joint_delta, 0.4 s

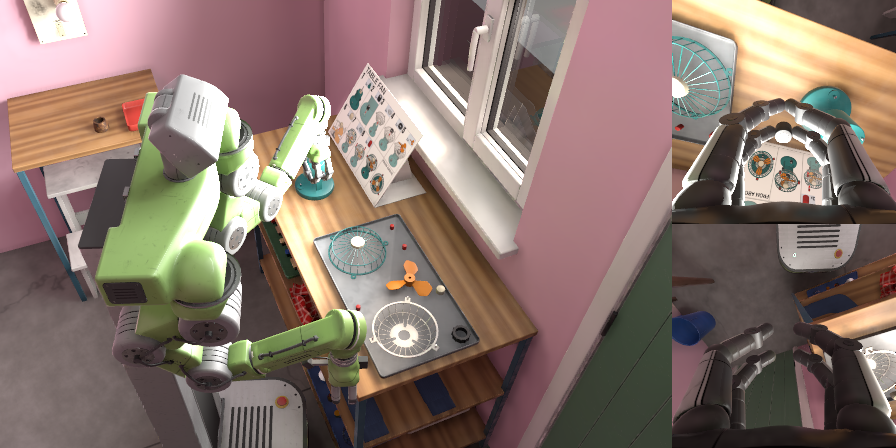R joints -1 -62 92 88 105 164 16, 335 -194 156, 0 0 -100, 0 100 0, 21, tips 18 -19 147, 18 19 147, -18 19 147, -18 -19 147. L joints 58 -23 87 52 110 160 -4, 287 529 160, 1 -1 -100, -57 82 -1, 0, tips 18 7 146, 18 -6 146, -18 -17 146, -18 17 146. Torso joints 696. Base. Camera 291 -895 1486, 3 68 -74, 100 -4 0

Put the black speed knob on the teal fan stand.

R500498505498492508493501t500500500i500500500m500500500r500500500 L628620459376602371403501t500498499i500504499m500505498r500496498 T498 B500500500
